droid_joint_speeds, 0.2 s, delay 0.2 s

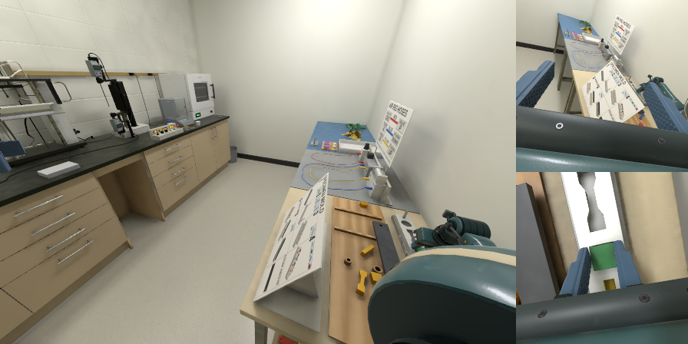R joints -26 43 58 76 -135 70 -1, 202 -764 51, 29 -34 -89, -76 -64 -1, 29. L joints 46 30 5 122 -83 79 -1, 412 139 518, 34 -94 -7, -93 -35 13, 110. Torso joints 493. Base. Camera 110 -42 597, 78 -40 -49, -46 -89 0

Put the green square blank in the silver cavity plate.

[-0.01, 0.00, 0.01, 0.03, -0.01, 0.00, 0.01, 0.76, 0.00, 0.00, 0.00, 0.00, 0.00, 0.00, 0.00, 0.00, 0.000, 0.000, 0.000, 0.00]
